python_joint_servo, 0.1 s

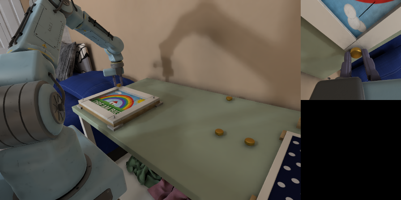R joints -59 54 -34 84 18 62 118, 519 377 53, 0 0 -100, -87 50 0, 23. Torso joints 472. Base. Camera 46 -381 341, 60 67 -42, 71 -70 -10
arm.servo_j([-1.028, 0.940, -0.591, 1.469, 0.313, 1.074, 2.058])
arm.gripper.move(0.023)
torso.move(0.472)
base.move(0.000, 0.000, 0.000)

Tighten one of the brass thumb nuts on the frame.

arm.servo_j([-1.028, 0.940, -0.590, 1.468, 0.313, 1.073, 2.058])
arm.gripper.move(0.000)
